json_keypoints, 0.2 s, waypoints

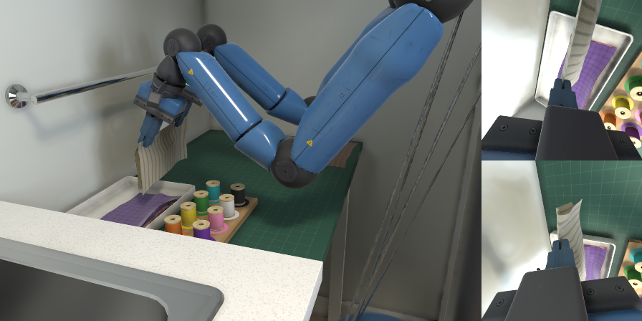R 629 -27 176, 46 3 -89, -88 -4 -46, 2. L 623 138 174, 47 2 -88, -88 -4 -47, 2. Base. Camera 148 891 437, 30 -89 -35, -95 -31 -3
{"right": {"points": [573.4, -30.2, 282.2, 638.6, -26.6, 181.0, 619.2, -27.6, 170.8]}, "left": {"points": [567.1, 136.1, 280.4, 613.3, 137.6, 169.2, 632.7, 138.4, 179.4]}, "base": [0.0, 0.0, 0.000]}

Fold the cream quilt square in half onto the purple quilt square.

{"right": {"points": [577.8, -15.2, 282.8, 642.3, -12.1, 181.2, 624.6, -12.9, 171.9]}, "left": {"points": [573.0, 151.7, 281.1, 620.1, 152.8, 170.2, 637.7, 153.4, 179.6]}, "base": [0.0, 0.2, 0.001]}
